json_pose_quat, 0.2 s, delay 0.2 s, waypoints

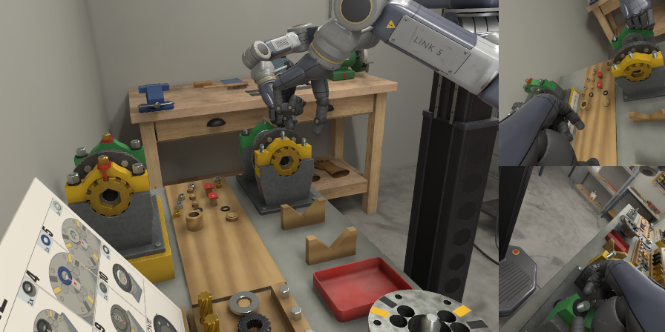R 322 -204 149, 0 1 -100, -22 97 1, 19, tips 17 23 107, 17 70 108, 6 44 74, -10 41 64, -22 40 58. L 439 200 290, 0 0 -100, -50 86 0, 28, tips 15 -17 124, 15 -76 125, 6 -44 74, -10 -40 66, -21 -39 60. Base. Camera 720 835 505, -25 -89 -39, -96 29 -5
{"right": {"position": [0.322, -0.204, 0.149], "rotation": [0.000, 0.113, -0.994, -0.006], "gripper": 0.019, "thumb": [0.017, 0.023, 0.107], "index": [0.017, 0.070, 0.108], "middle": [0.006, 0.044, 0.074], "ring": [-0.010, 0.041, 0.064], "little": [-0.022, 0.040, 0.058]}, "left": {"position": [0.439, 0.200, 0.290], "rotation": [0.001, 0.260, -0.966, -0.002], "gripper": 0.028, "thumb": [0.015, -0.017, 0.124], "index": [0.015, -0.076, 0.125], "middle": [0.006, -0.044, 0.074], "ring": [-0.010, -0.040, 0.066], "little": [-0.021, -0.039, 0.060]}, "base": [0.000, 0.000, 0.000]}

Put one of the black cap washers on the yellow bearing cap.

{"right": {"position": [0.324, -0.203, 0.188], "rotation": [0.003, 0.112, -0.994, -0.008], "gripper": 0.021, "thumb": [0.017, 0.021, 0.107], "index": [0.017, 0.072, 0.108], "middle": [0.007, 0.044, 0.073], "ring": [-0.010, 0.041, 0.065], "little": [-0.021, 0.039, 0.059]}, "left": {"position": [0.438, 0.200, 0.290], "rotation": [-0.002, 0.254, -0.967, 0.001], "gripper": 0.027, "middle": [0.006, -0.044, 0.075], "little": [-0.021, -0.039, 0.059]}}
